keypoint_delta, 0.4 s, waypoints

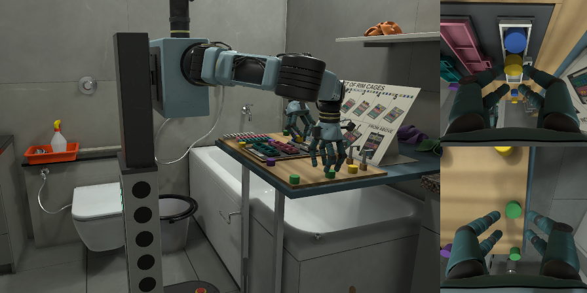R 318 325 1008, 0 100 0, 34 0 -94, 40, tips 19 -28 131, 19 28 131, -19 28 131, -19 -28 131. L 317 304 1324, 14 91 -39, 94 0 34, 25, tips 19 20 131, 19 -21 131, -19 -14 129, -19 16 129. Base. Camera 380, 0 26 97, 100 0 0

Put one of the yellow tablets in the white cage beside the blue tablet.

R500500500501500496498500505t500500500i500500500m500501500r500500500 L501505500486500495516500506t500492498i500512496m500504499r500496499 B500500500
